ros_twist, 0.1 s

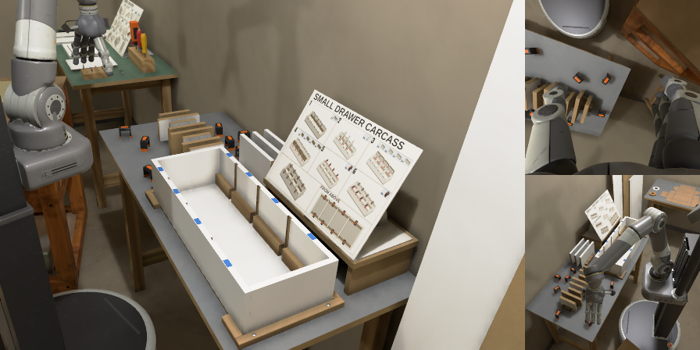R 419 349 305, 0 0 -100, 0 100 0, 152, tips 0 -92 176, 30 90 178, 0 90 178, -30 90 178. Base. Camera -377 -1221 835, 64 58 -50, 69 -72 5

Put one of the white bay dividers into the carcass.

twist: {linear: {x: 0.031, y: -0.088, z: -0.021}, angular: {x: 0.07, y: -0.04, z: -0.17}}
gripper: {position: 0.139}
thumb: {thumb_x: 0.000, thumb_y: 0.050, thumb_z: 0.000}
index: {index_x: 0.000, index_y: -0.050, index_z: 0.000}
middle: {middle_x: 0.000, middle_y: -0.050, middle_z: 0.000}
ring: {ring_x: 0.000, ring_y: -0.050, ring_z: 0.000}
cmd_vel: {linear: {x: 0.000, y: 0.000}, angular: {z: 0.00}}
